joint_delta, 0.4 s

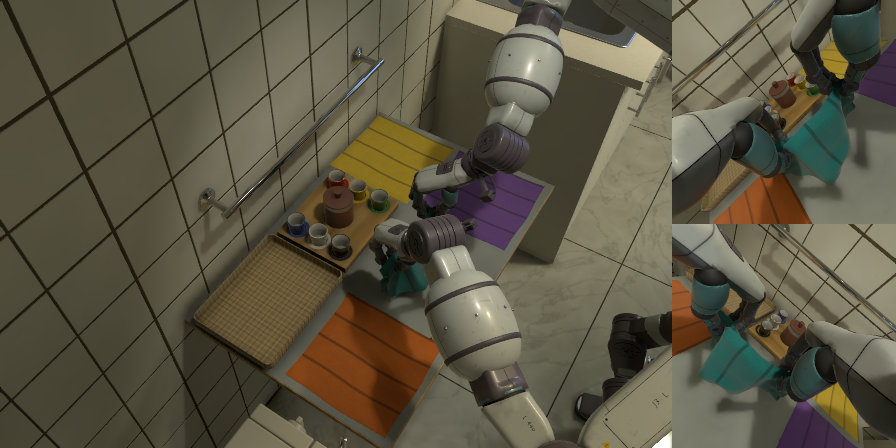R joints 135 24 -121 119 -127 67 -73, 661 39 143, 0 0 -100, 100 2 0, 0, tips 22 50 152, 30 69 154, 6 69 154. L joints 71 51 -45 116 55 -71 20, 700 186 121, 0 0 -100, -86 50 0, 0, tips 22 -50 152, 30 -71 154, 6 -70 154. Torso joints 444. Base. Camera 507 987 1278, 24 -58 -78, -94 -35 -2

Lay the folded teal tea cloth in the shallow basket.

R505501504495509492482500t501510497i500493498m500497499 L509500504495510492494500t500491497i500508497m500502499 B500500500
